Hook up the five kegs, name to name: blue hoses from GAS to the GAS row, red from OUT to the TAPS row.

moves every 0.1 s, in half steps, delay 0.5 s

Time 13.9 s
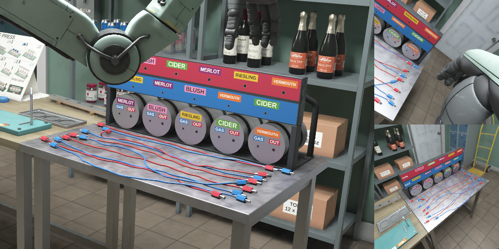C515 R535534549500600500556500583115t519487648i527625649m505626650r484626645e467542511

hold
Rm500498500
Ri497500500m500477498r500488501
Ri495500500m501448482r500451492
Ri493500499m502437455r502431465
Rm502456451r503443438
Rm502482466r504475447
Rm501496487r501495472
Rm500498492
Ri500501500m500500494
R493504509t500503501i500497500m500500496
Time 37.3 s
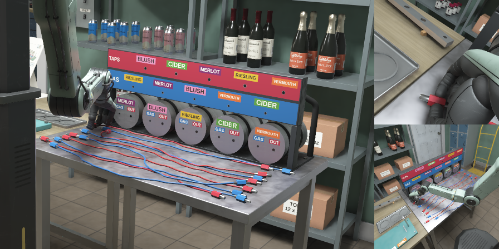C515 R423643736477597508529500596002t522540627i525569628m508553585r487548575e424588615

Rm500501498r499501498
R500496498
R498482496502504500500
R496464494502510500500t503515492m500501499r500502498
R495440486504516500500
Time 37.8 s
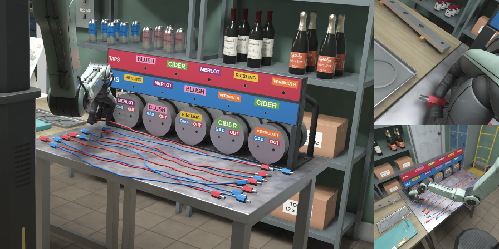C515 R423638736477597508529500596002t521540628i525569629m508553578r487549571e424588615

R498424478504524500500
R504420470504530500500
R513426465502532500500
R519436461502534502500
R525444460500536504500
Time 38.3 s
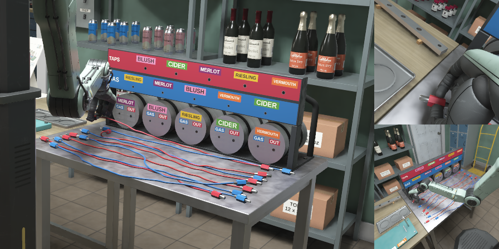C515 R423634735477597509533499594002t521540628i525569629m508554576r486551568e423589614

R530452456500536506500
R530452456500536506500
R530454456500536504500
R531456458500536504500
R533460459502536504500
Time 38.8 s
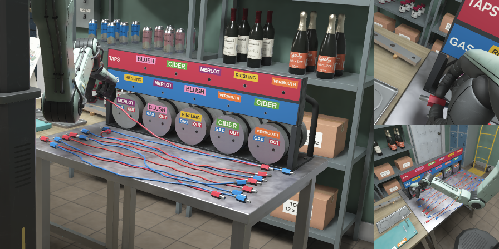C515 R425614727480596520558495581003t521540628i525569629m508555576r486552567e421591608

R537466459502536504500
R545474459500536504500
R553484462500536504500
R567506467502534504500
R580528474500532502500
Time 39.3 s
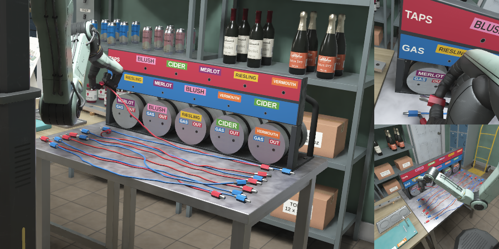C515 R433600715483595527582498557003t521540628i525569629m508555576r486552567e420592605

R590540479500528502500
R594544479502528504500
R594538479502530504500
R596532480502532504500
R596530476502534504500
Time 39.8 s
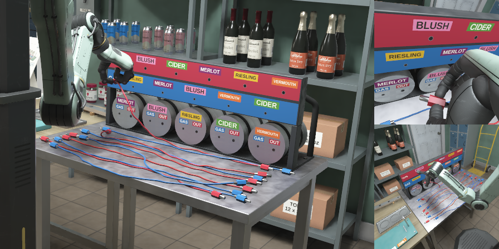C515 R447595705489593534597501526003t521540628i525569629m508555576r486552567e422592603

R593532469502534504500t504515491i502489495
R587536463502536504500
R582542456504536502500
R576548452504536502500
R570552453504536502500
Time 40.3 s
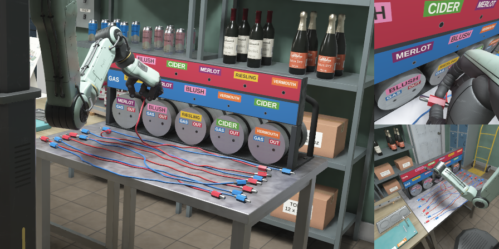C515 R473606699495592538600506498003t521540628i525569629m508555576r486552567e427593601

R559560469504536502500
R547566488504532502500
R532558505502524500500
R517540511500516500500
R505520508500508500500
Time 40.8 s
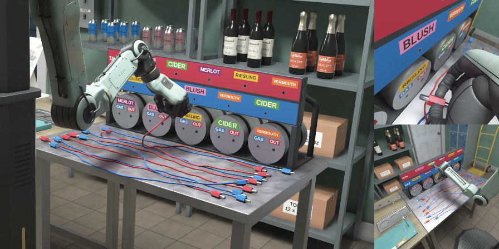C515 R498617689504591541593511465003t523540628i525569629m508555576r486552567e431593600

hold
hold
hold
hold
R507502509498500500500
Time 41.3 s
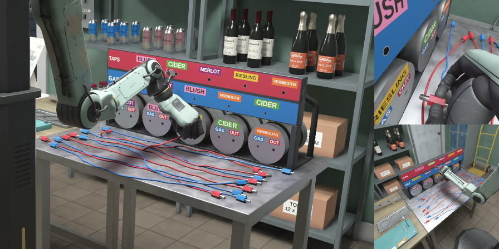C515 R510632686513590541581515443003t523540628i525569629m508555576r486552567e434592602

R515504515
R515504515498500502500
R511504513
R507500511
R505498508
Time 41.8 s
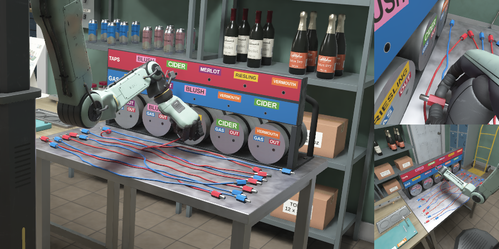C515 R510632686513590541580514442003t523540628i525569629m508555576r486552567e434591603

R505500508
R505500508
hold
R504498506
hold
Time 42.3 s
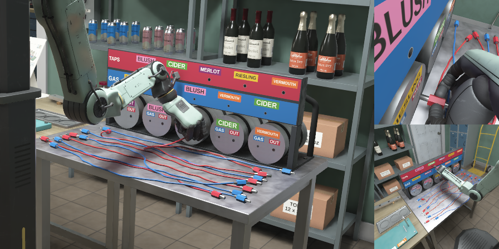C515 R513633690512591539580514442003t523540628i525569629m508555576r486552567e437590607

hold
R498498498
R493498491
R493500491
hold
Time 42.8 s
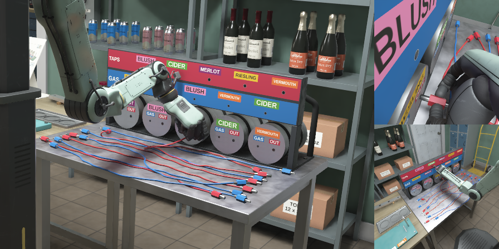C515 R514633690513591539580514442003t522540627i525569629m508555576r486552567e438589608

hold
hold
R502498504
R503496508502502498500
R505496510
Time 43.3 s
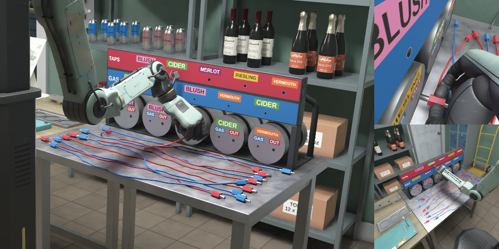C515 R513633689513591540580514442003t523540627i525569629m508555576r486552567e437590607

R505498510
R503500508
hold
R502500502
hold
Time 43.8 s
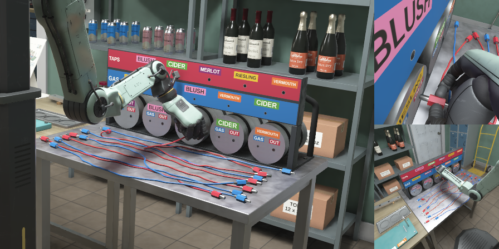C515 R513633690514591540580514441003t523540627i525569629m508555576r486552567e437590607

hold
R502500502498496500500
R504498504498494500500
R504498504500494502500
R504498506500494502500
R505498510500496500500
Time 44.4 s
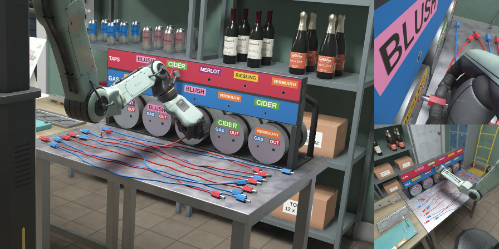C515 R513633691514591540580514441003t522540627i525569629m508555576r486552567e438589609

R507498513500498498500
R507498515502498498500
R507498517504500498500
hold
hold
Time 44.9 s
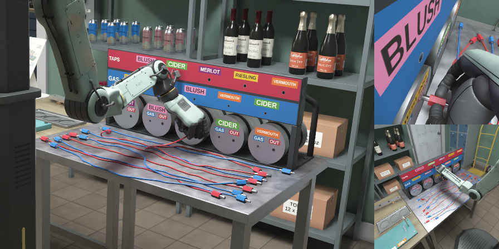C515 R514632692511591540582514445003t522540627i525569629m508555576r486552567e438589608

R505498512500498498500
hold
hold
R504500506t503511495i501491497
R504502500t501504498i500497499
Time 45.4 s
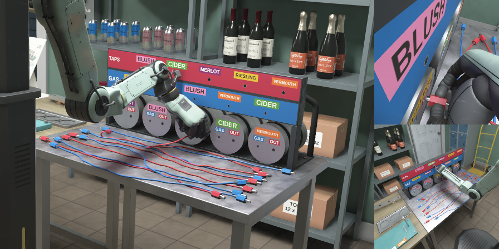C515 R515632693512590542582514445002t521540627i524570629m508555576r486552567e438589609

R504502500t500499500i500499500
R502502500i500501500
R496500496500500500500i500501500
R489500489502500500500t500500499i500501500
R485500485502500498500t500497499i500503500
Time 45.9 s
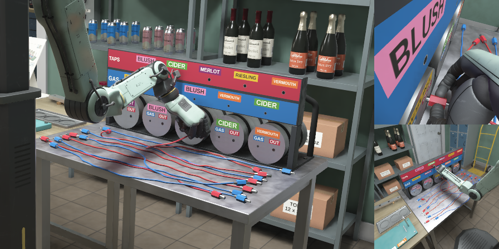C515 R515632693513590542583514446003t521540627i524570629m508555576r486552567e438589608

R483498483502500498500t500497500
R483496485502500498500t500498500
R487498487502502498500t500501500
R492498493t500501500i499502500m500499506r500498505
Rt500500501m500499507r500499506
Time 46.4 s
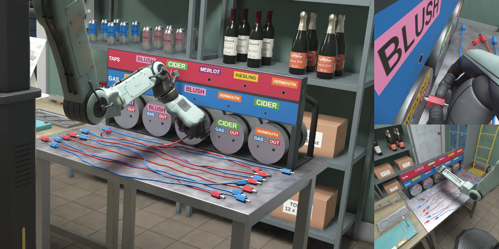C515 R514632692513589543583514446005t521538627i524572630m508555576r486552567e437590606

Rt501500502i500502501m500500507r500499506
Ri500499501m500499509r500498509
Rt501504501i501496501
Rt500505500i500495500
Ri500495500
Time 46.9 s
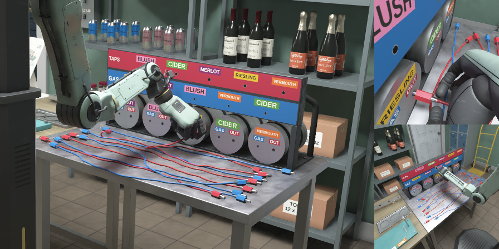C515 R510632688515588544583513445008t521537627i524575630m508554577r486551568e434592602

Ri500496500
Rt500502500
Rt500503500i500501500
Rt500499499i500498499
Rt501503498i501494498m500500498r500500498
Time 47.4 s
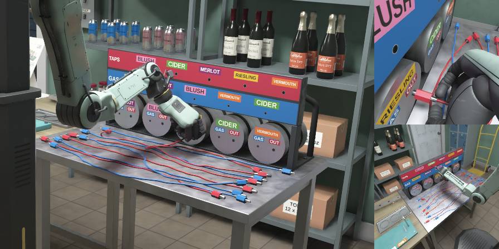C515 R510632688515588544583513445004t522539629i524573631m508552589r486548580e434592602

Rt501506497i502491496m500499496r500500496
R502500500t501507497i502492496
R504498506t499500501i499503501m500500502r500500502
R507496515t500500502
R511496519t500500502i499503501
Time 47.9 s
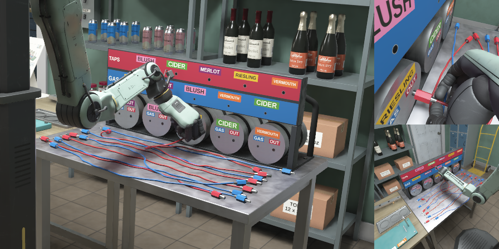C515 R510632688515588544583513445000t522543629i524570631m508552589r486548580e434592602

R512496521
R514492527502498500500i500500501
R516492531
R517492533t500500499
Rt500497499i499501501
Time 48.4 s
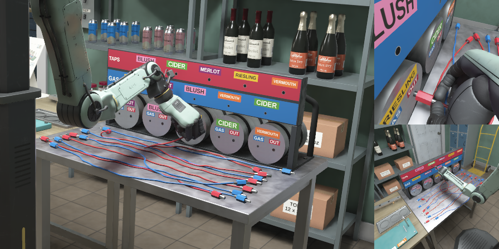C515 R511631689515589544583513445000t522544628i525568630m508552588r486548579e434591603

R514494525t500494499i499505501
R509494517t500492500i498508501
R505494508i498508501
R502498498i499504501
R497500490i500501500
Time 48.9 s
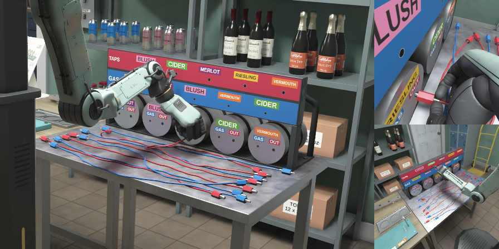C515 R511631689514589543582514445000t522545629i524570630m508552589r486548580e435591605

Ri500498499
R498498498
Ri500498500
hold
Ri500499500
